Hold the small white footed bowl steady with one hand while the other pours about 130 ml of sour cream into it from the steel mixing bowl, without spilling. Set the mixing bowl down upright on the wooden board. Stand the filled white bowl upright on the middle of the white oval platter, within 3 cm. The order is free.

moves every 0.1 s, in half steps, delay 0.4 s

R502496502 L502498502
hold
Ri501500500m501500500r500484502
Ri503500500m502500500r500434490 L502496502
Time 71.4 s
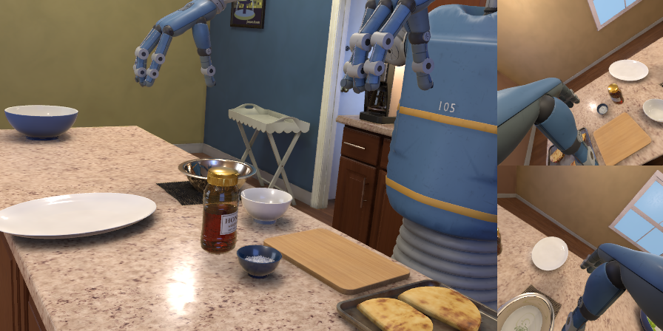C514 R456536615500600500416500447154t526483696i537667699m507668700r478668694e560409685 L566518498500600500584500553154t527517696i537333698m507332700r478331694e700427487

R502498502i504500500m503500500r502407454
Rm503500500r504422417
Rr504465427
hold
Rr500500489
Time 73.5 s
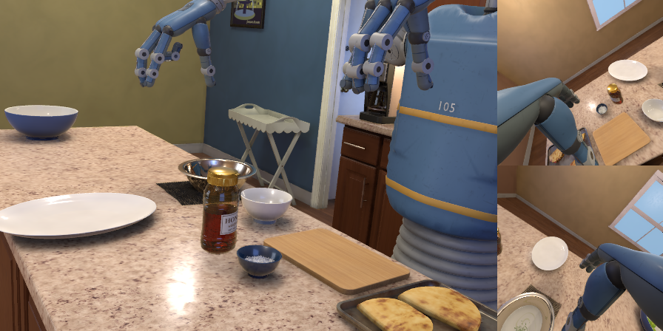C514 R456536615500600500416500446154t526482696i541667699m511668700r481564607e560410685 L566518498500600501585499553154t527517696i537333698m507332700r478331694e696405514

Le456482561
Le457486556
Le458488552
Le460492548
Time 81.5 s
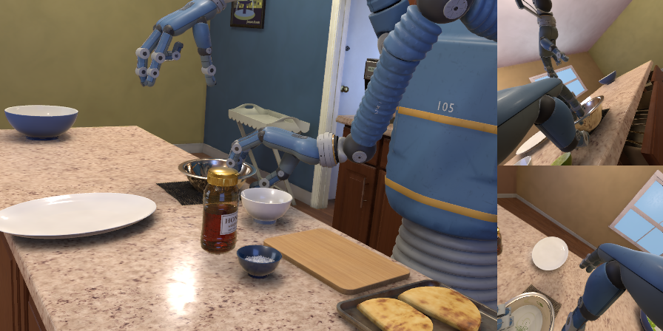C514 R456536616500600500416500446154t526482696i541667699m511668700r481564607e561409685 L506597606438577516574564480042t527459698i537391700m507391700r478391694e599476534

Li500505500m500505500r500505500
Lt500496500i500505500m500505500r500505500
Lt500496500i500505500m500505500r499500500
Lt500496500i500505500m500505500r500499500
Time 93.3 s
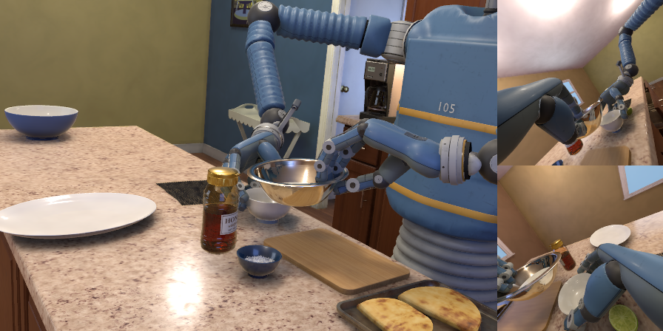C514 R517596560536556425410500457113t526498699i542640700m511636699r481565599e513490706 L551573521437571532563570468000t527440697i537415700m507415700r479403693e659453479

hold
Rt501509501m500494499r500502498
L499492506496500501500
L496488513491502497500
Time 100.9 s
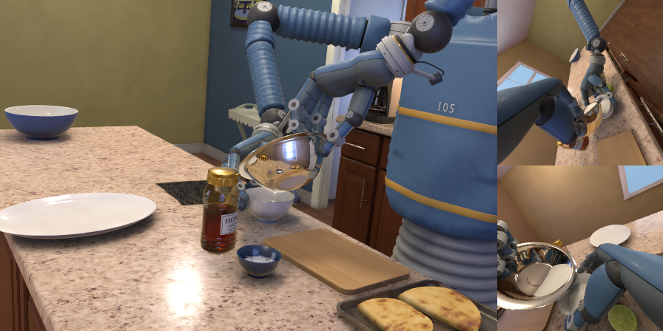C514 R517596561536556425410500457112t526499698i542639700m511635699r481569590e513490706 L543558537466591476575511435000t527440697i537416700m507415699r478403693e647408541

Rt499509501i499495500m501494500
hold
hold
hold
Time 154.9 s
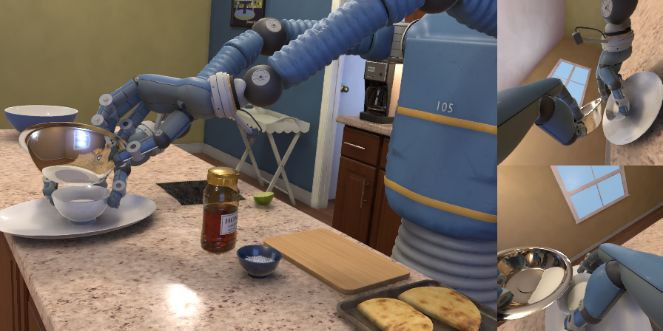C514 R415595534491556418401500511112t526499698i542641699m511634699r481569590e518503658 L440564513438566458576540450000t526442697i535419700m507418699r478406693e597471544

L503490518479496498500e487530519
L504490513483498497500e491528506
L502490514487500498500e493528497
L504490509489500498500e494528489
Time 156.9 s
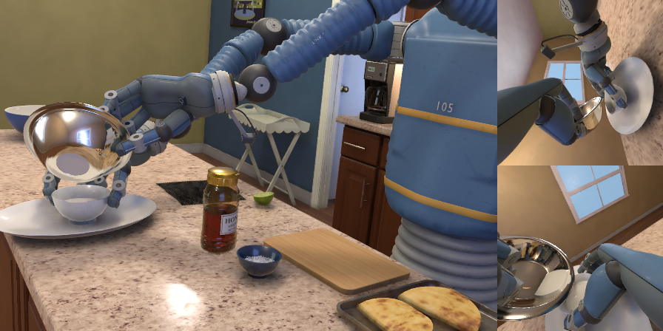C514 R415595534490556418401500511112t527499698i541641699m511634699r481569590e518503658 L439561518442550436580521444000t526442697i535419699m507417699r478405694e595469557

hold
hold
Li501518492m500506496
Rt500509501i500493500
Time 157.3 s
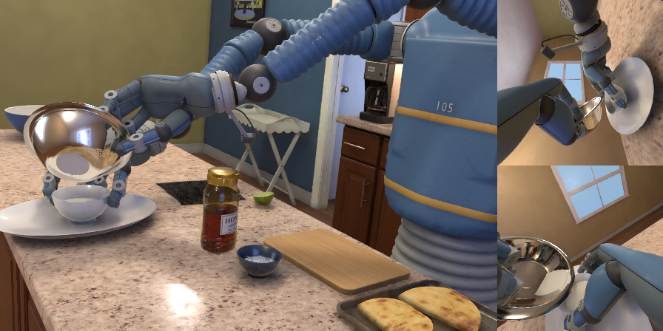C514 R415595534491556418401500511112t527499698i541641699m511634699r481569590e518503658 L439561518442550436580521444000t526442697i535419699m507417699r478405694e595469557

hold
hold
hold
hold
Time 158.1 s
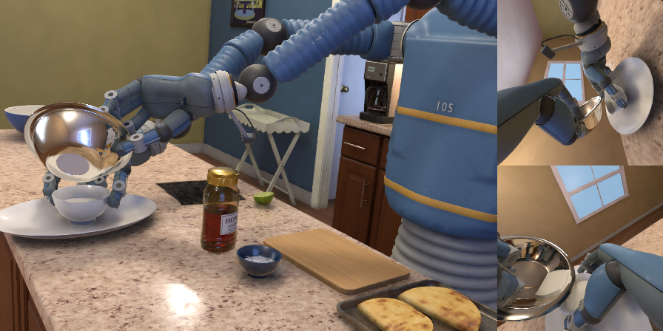C514 R415595534491556418401500511112t526499698i541641699m511634699r481569590e518503658 L439561518442550436580521444000t527442697i537419699m507417699r478405693e595469557

hold
L505496495505500503500
L506498491511500504500e497536450
L507502483519500505500e504540418
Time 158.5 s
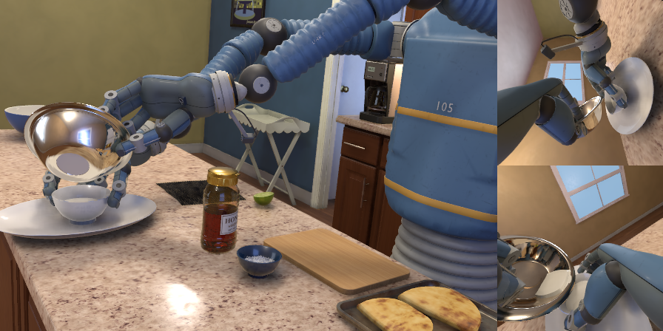C514 R415595534491556418401500511112t526499698i541641699m511634699r481569590e518503658 L439561518442550436580521444000t527442697i537419699m507417699r478405693e595469557

L508504478525500506500e510544395
L507506472532500507500e514552386
L509506472536502508500e517560379
L507506472540502509500
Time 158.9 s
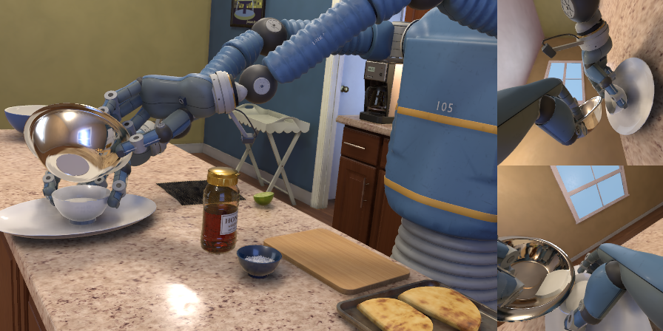C514 R415595535491556418401500511112t526499698i542641699m511634699r481569590e518503658 L439562518442552437580523445000t527442697i537419699m507417699r478405693e595469556

L508506474540502509500
L508504476538502509500
L509504482532502509500
L508502488526502508500
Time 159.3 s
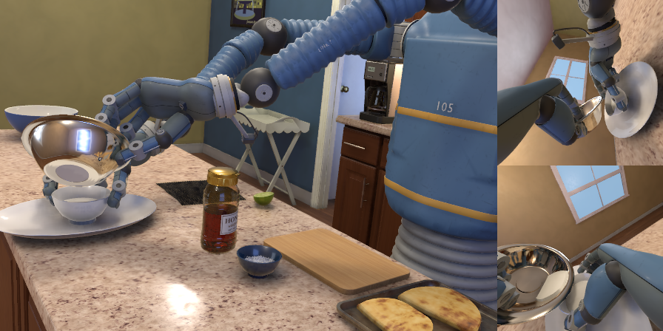C514 R415595534490556418401500512112t526499698i542641699m511634699r481569590e518503658 L440564514441560446580533450000t527442697i537419699m507417699r478405693e598471541

L507500493519502507500
hold
hold
hold
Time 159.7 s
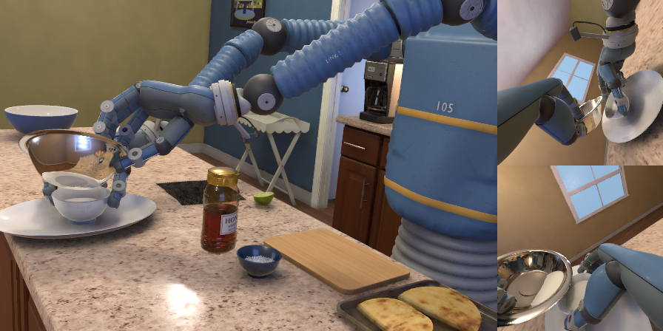C514 R415595534490556418401500512112t526499698i542641699m511634699r481569590e518503658 L440567511439568459579545458000t527442697i537419699m507417699r478405693e602477525

hold
hold
hold
hold
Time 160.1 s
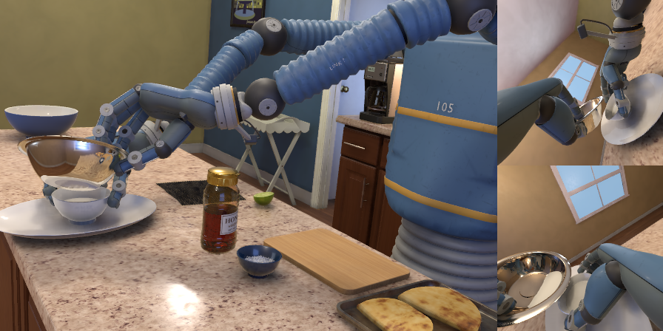C514 R415595534491556418401500511112t526499698i542641699m511634699r481569590e518503658 L440567510438569463578549461000t527442697i537419699m507417699r478405693e604481519

L507492503
hold
hold
hold
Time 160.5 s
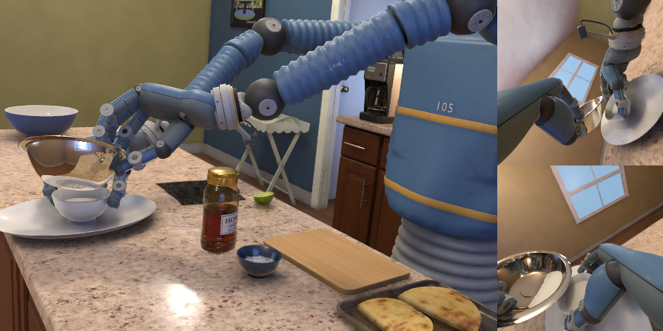C514 R415595534491556418401500511112t526499698i542641699m511634699r481569590e518503658 L440568510438569464578549461000t527442697i537419699m507417699r478405693e604481518

hold
Rt501504501i500496500m500499500 L506480501507500503500
Rt499500500i500500501m500499500 L510466498513502504500
Rt500499500i500502500m500502500 L529448491521502504500
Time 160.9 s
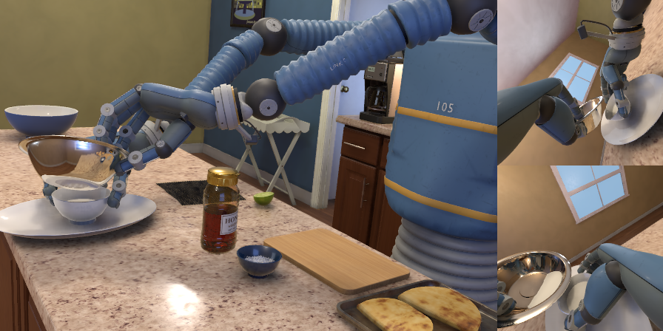C514 R415595534491556418401500511112t526499698i542641699m511634699r481569590e518503658 L441567510438569464578549461000t527442697i537419699m507417699r478405693e605481518

Rt500498500i500503500m500503500 L552434487523504504500
Rt501497500i500504499m500504500 L583432485523508504500
Rt501492500i500511500m500512500r500498504 L603432488521510504500
Rt501487498i500515500m500524500r500497509 L616436490521512504500
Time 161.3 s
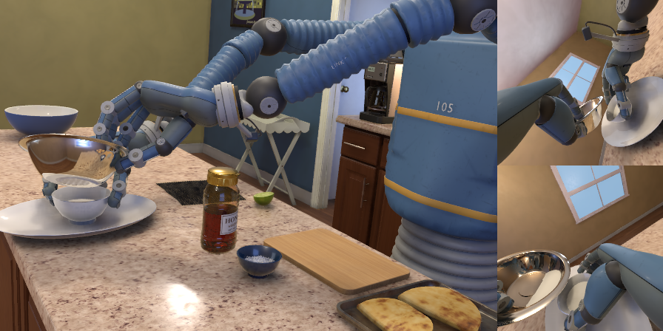C514 R415595534491556418401500511114t525498698i542642700m511635699r481569590e518503658 L441565510437570466577551462000t527442697i537419699m507417699r478405693e605481517

Ri500518500m500526501r500496510 L620436491521512502500
Rr500498510 L622440491519512503500
Rr500499507 L624442490518512501500
Rt500500501r500500505 L630450489518514501500
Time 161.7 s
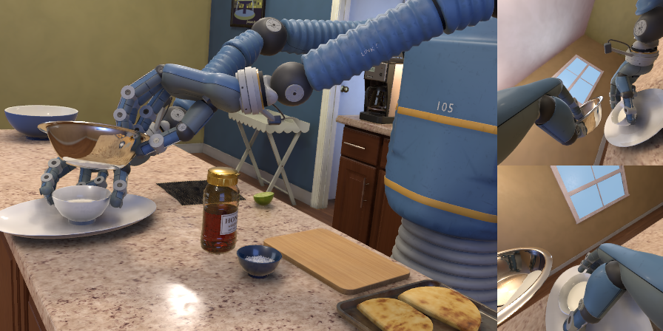C514 R415595534491556418401500511131t526491698i542651699m511644699r481568592e518503658 L454556507435572476575557467000t527442697i537419699m507417699r478406693e617473503

R505494503 L634456489518514501500
R504484511 L640468486516514499500
R505472519r500500501 L644476487516514499500
R506458532 L647486490514514500500
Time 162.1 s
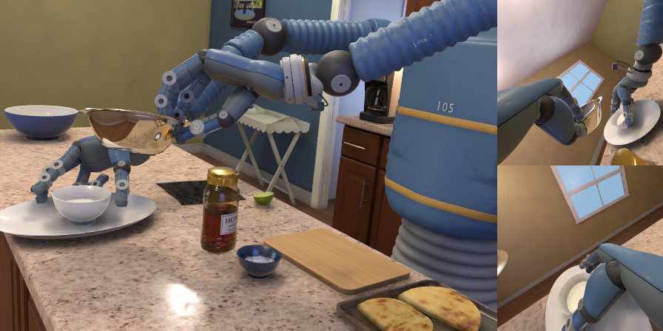C514 R415595534491556418401500511154t526483696i542666699m511666700r481564604e518503658 L473547505433573486573561468000t527442697i537419699m507417699r478406693e636467487

R507448537 L645494493514514500500
R507444541 L639500494512514500500
R505440542 L631504493512514500500
R506438544 L623504493510512500500
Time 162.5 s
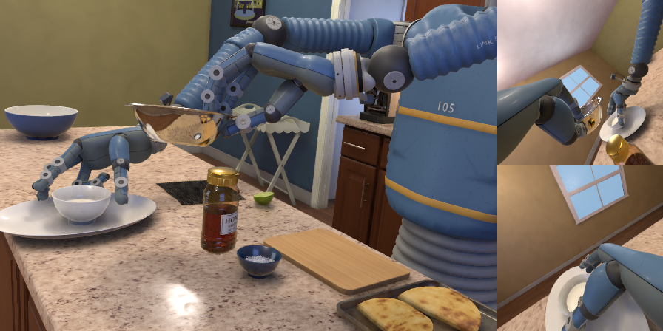C514 R415593536490556418401500512154t526484697i542666699m511666700r481564606e517502660 L495543503432574497571564469000t527442697i537419699m507417699r478406693e659470472

R506434546 L618504491510510500500e624650476
R507430550 L618504491510510500500
R505426552 L621512495510510500500
R505426552 L627524494510512498500t502473490m501505498r500504498e607602509
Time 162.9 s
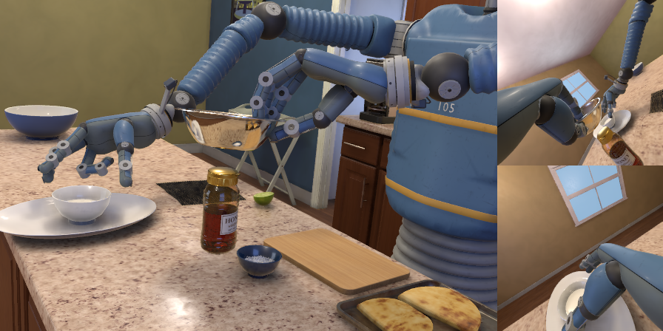C514 R416584542489556418401499512154t526484697i542666699m511666700r481564606e516492666 L517543501432573506568566468000t527442697i537418699m507417699r478406693e684483462

R504438544 L623546493510512498500e598584515
R504452534 L612564492509514496500e582560516
R503472520 L595586495509514494500e560558516
L580600494509512494500
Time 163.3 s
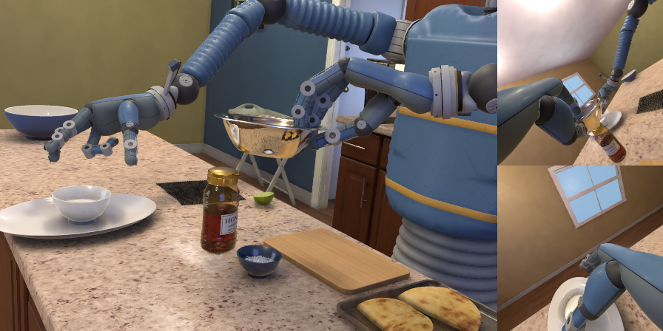C514 R417573550489556418401499512154t526484697i542666699m511666700r481564606e515481674 L536545499433573513567567468000t527442697i537418700m507418699r478406693e706502459

R501494504 L570608496509510492500
L568612496509510492500
L564606497507510493500
L557602500505508493500
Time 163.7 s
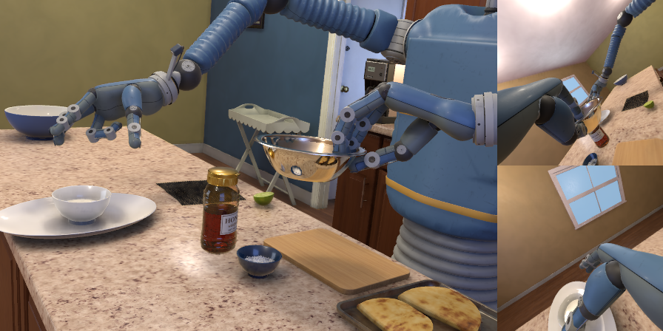C514 R418566555490556418401500512154t526484697i542666699m511666700r481564606e516474680 L554556497436574520567567467000t527442697i537418700m507418699r478407693e723513462

L543592501503506493500
L527582503
L513568504
L505556503
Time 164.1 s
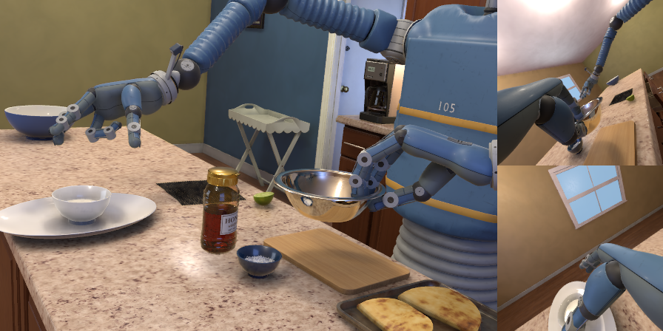C514 R418566555491556418401500511154t526484697i542666699m511666700r481564606e516474680 L565574496440575526567566466000t527442697i537418700m507418699r478407693e730520464

L503542504
L503530504
L502516502500500500500
hold
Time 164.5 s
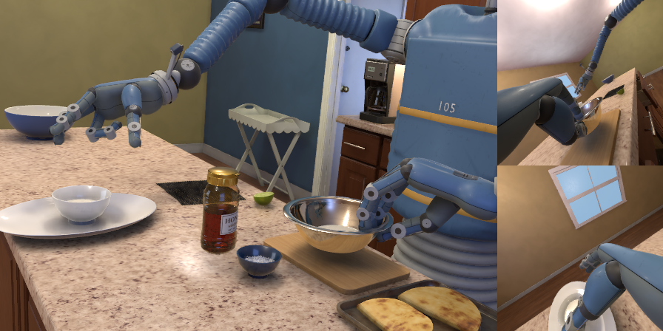C514 R418566555491556418401500511154t526484697i542666699m511666700r481564606e516474680 L569588496442576529568565465000t527442697i537418700m507418699r478407693e731525465

hold
hold
hold
Lr500502499
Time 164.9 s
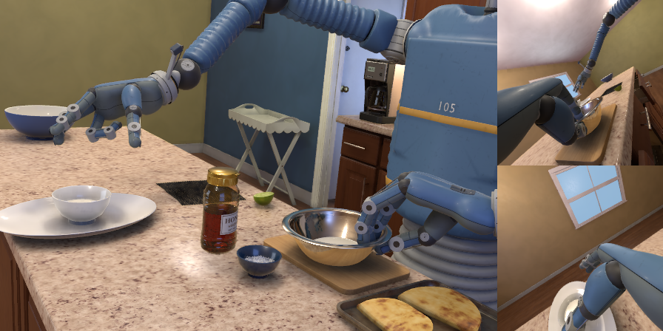C514 R418566555490556418401500511154t526484697i542666699m511666700r481564606e516474680 L570594496442577529568564465000t527442697i537418700m507418699r478407693e730528466

L501496504
L499496504
hold
hold
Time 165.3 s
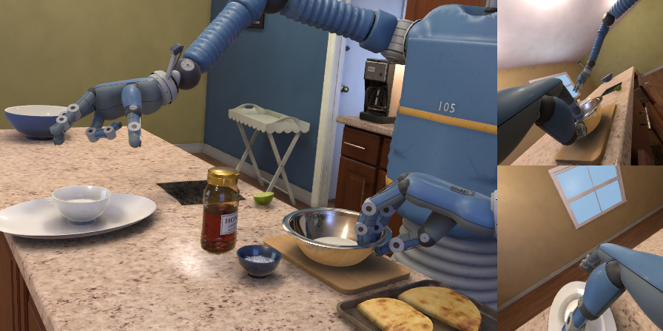C514 R418566555491556418401500511154t526484697i542666699m511666700r481564606e516474680 L570594496443577529568564465000t527442697i537418700m507418699r478407693e730528466

hold
L501498504500500500500t501478493i499515494m500504498r500502499
Lt500492498i500506498m500502499r500501500
Lt500501500i500499500m500499500r500499500
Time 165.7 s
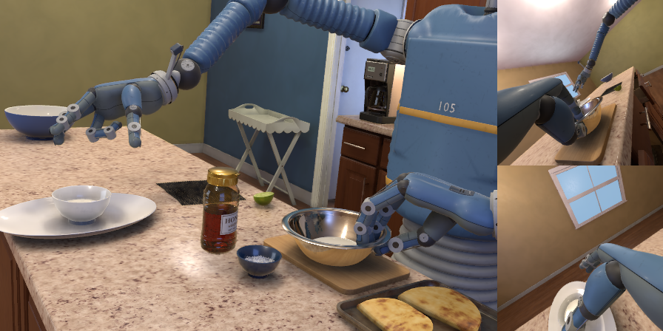C514 R418566555491556418401500511154t526484697i542666699m511666700r481564606e516474680 L569594496443577529568564465000t527442697i537418700m507418699r478406693e730528466

Lt500502500i500498500m500498500r500498500
L502496502t500503500i500496500m500497500r500496500
Lt500503500i500496500m500496500r500496500
Lt500511500i500484500m500485500r500489500
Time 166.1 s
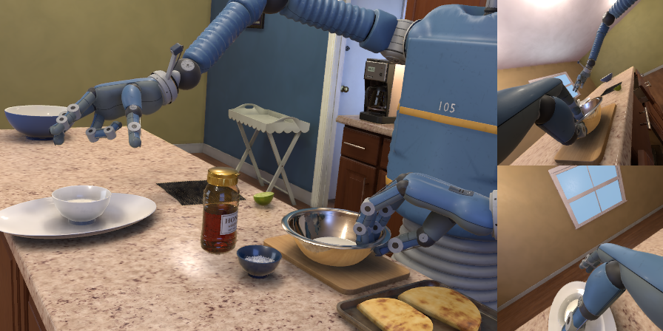C514 R418566555491556418401500511154t526484697i542666699m511666700r481564606e516474680 L569594496443577529568564465000t527443698i537418700m507417699r478406693e729528466

Lt500518500i500481500m500486499r500486500
Lt500517500i500476500m500480500r500485501
Lt500509500i500486500m500484501r500489501
Lt500501500r500496501
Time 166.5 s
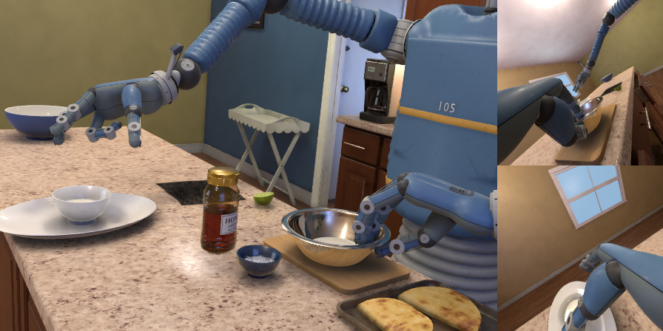C514 R418566555491556418401500511154t526484697i542666699m511666700r481564606e516474680 L569594496443577529568564465008t527447698i537413700m507413699r478401693e729528466

Lr500502500
Lr500503500
hold
hold
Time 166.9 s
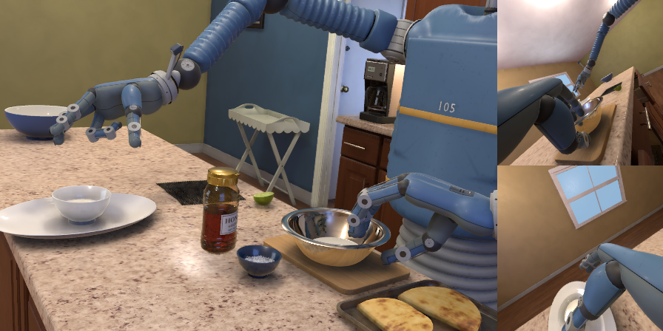C514 R418566555491556418401500511154t526484697i542666699m511666700r481564606e516474680 L569594496443577529568564465049t527464698i537388700m507390699r478384694e730528466

hold
hold
L506486501
L514472498
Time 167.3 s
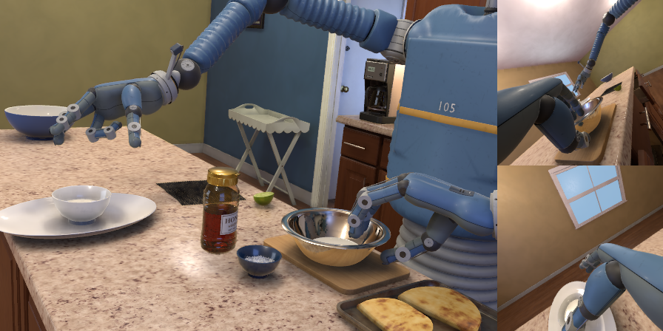C514 R418566555491556418401500511154t526484697i542666699m511666700r481564606e516474680 L569594496443577529568564465049t527463698i537388700m507388699r478387694e730528466

L523456492
L530446489
L536438486
L540432485
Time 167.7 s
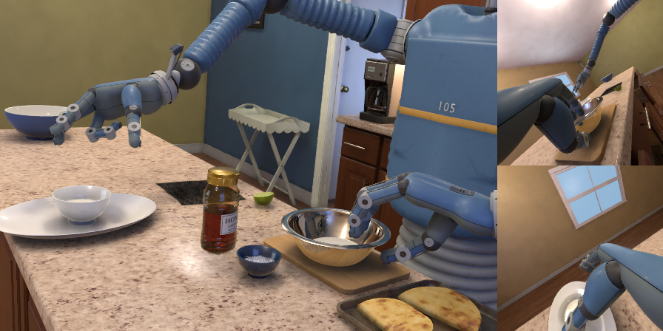C514 R418566555491556418401500511154t526484697i542666699m511666700r481564606e516474680 L570594496443577529568564465049t527463698i537388700m507388699r478387694e730528466

L545426480
L551420477
L553420476
L551424479
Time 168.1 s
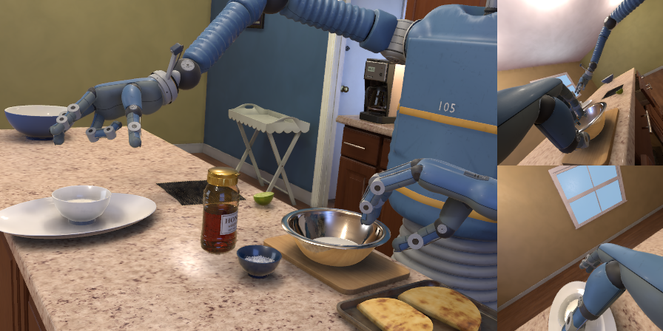C514 R418566555491556418401500511154t526484697i542666699m511666700r481564606e516474680 L574585494442577528568564465049t527463698i537388700m507388699r478387694e734522466

L542438484
L530452489
L519472495
hold
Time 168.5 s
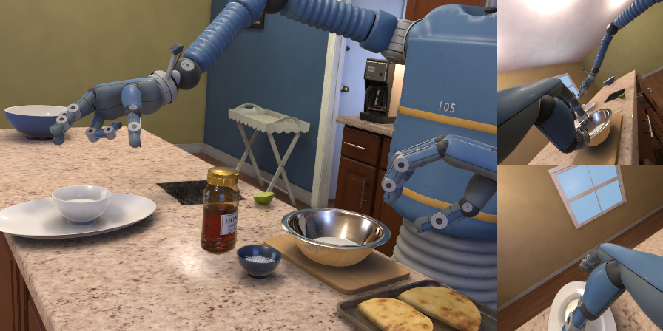C514 R418566555491556418401500511154t526484697i542666699m511666700r481564606e516474680 L582573489442577528568564465049t527463698i537388700m507388699r478387694e743513467

hold
hold
hold
hold
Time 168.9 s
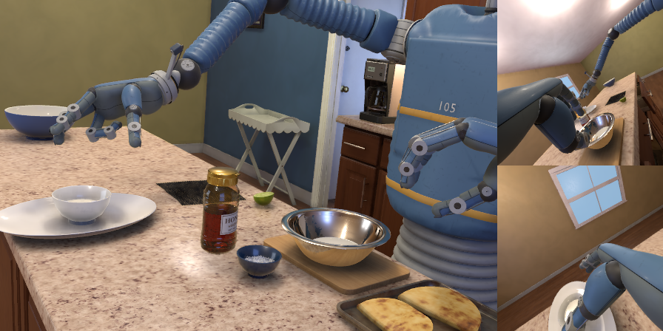C514 R418566555491556418401500511154t526484697i542666699m511666700r481564606e516474680 L587566487442577528568564465049t527463698i537388700m507388699r478387694e748508469

hold
hold
hold
hold
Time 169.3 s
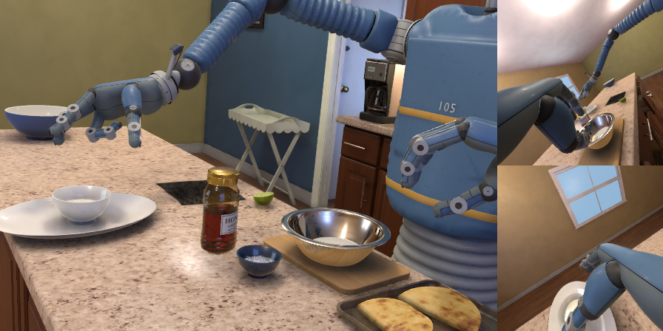C514 R418566555491556418401500511154t526484697i542666699m511666700r481564606e516474680 L587566487443577529568564465049t527463698i537388700m507388699r478387694e749508469

hold
hold
hold
hold
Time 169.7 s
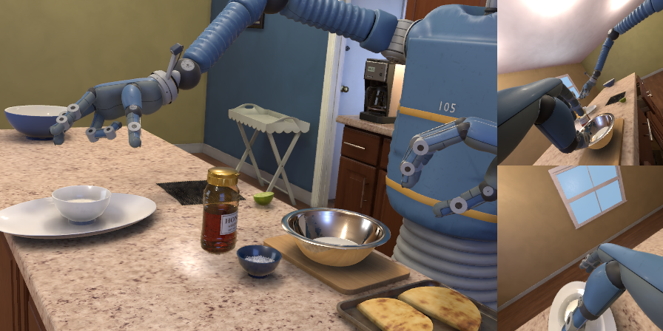C514 R418566555491556418401500511154t526484697i542666699m511666700r481564606e516474680 L587566487443577529568564465049t527463698i537388700m507388699r478387694e749508469

hold
hold
hold
hold
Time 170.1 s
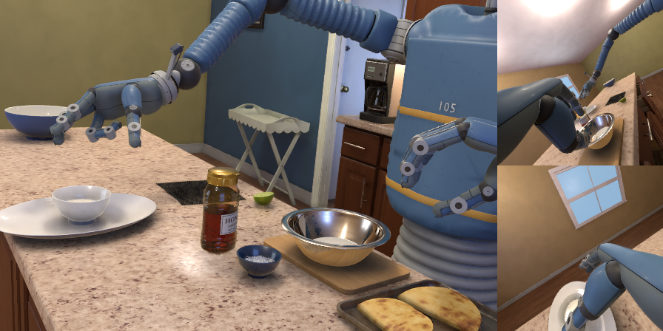C514 R418566555491556418401500511154t526484697i542666699m511666700r481564606e516474680 L587566487443577529568564465049t527463698i537388700m507388699r478387694e749508469

hold
hold
hold
hold
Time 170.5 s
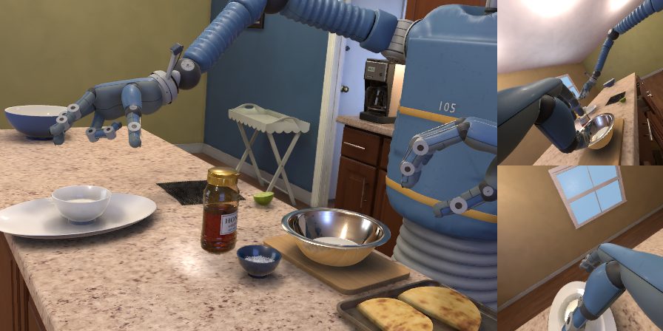C514 R418566555491556418401500511154t526484697i542666699m511666700r481564606e516474680 L587566487443577529568564465049t527463698i537388700m507388699r478387694e749508469

done
